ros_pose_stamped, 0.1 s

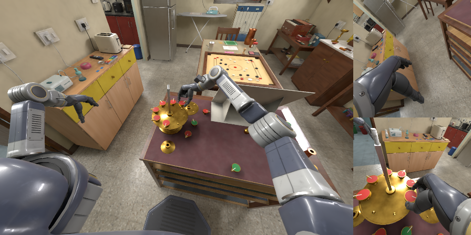R 609 92 983, -36 28 -89, 60 80 0, 22, tips 14 21 124, 14 70 125, 7 45 63, -10 43 56, -22 42 51. L 429 556 984, 0 0 -100, -100 -9 0, 96, tips 15 12 123, 21 -106 124, 4 -106 125, -13 -107 122, -28 -104 102. Base. Head 12 49. Camera 110 18 1439, 63 14 -76, 21 -98 0
right_pose: {position: {x: 0.6086, y: 0.0920, z: 0.9833}, orientation: {x: -0.310, y: -0.921, z: -0.076, w: 0.222}}
right_gripper: {position: 0.0216}
right_thumb: {thumb_x: 0.0138, thumb_y: 0.0209, thumb_z: 0.1241}
right_index: {index_x: 0.0144, index_y: 0.0701, index_z: 0.1250}
right_middle: {middle_x: 0.0067, middle_y: 0.0450, middle_z: 0.0627}
right_ring: {ring_x: -0.0101, ring_y: 0.0426, ring_z: 0.0557}
right_little: {little_x: -0.0220, little_y: 0.0420, little_z: 0.0510}
left_pose: {position: {x: 0.4293, y: 0.5560, z: 0.9837}, orientation: {x: 0.737, y: -0.676, z: 0.001, w: 0.000}}
left_gripper: {position: 0.0960}
left_thumb: {thumb_x: 0.0151, thumb_y: 0.0120, thumb_z: 0.1231}
left_index: {index_x: 0.0211, index_y: -0.1057, index_z: 0.1242}
left_middle: {middle_x: 0.0040, middle_y: -0.1062, middle_z: 0.1253}
left_ring: {ring_x: -0.0125, ring_y: -0.1069, ring_z: 0.1215}
left_little: {little_x: -0.0281, little_y: -0.1044, little_z: 0.1022}
base: {forward: 0.0000, left: 0.0000, turn_left: 0.000}
head: {pan: 0.211, tilt: 0.861}

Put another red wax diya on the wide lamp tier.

right_pose: {position: {x: 0.6085, y: 0.0919, z: 0.9754}, orientation: {x: -0.318, y: -0.919, z: -0.079, w: 0.218}}
right_gripper: {position: 0.0062}
right_thumb: {thumb_x: 0.0143, thumb_y: 0.0340, thumb_z: 0.1212}
right_index: {index_x: 0.0163, index_y: 0.0572, index_z: 0.1221}
right_middle: {middle_x: 0.0068, middle_y: 0.0450, middle_z: 0.0626}
right_ring: {ring_x: -0.0104, ring_y: 0.0421, ring_z: 0.0561}
right_little: {little_x: -0.0216, little_y: 0.0421, little_z: 0.0512}
left_pose: {position: {x: 0.4295, y: 0.5564, z: 0.9834}, orientation: {x: 0.737, y: -0.676, z: 0.001, w: 0.000}}
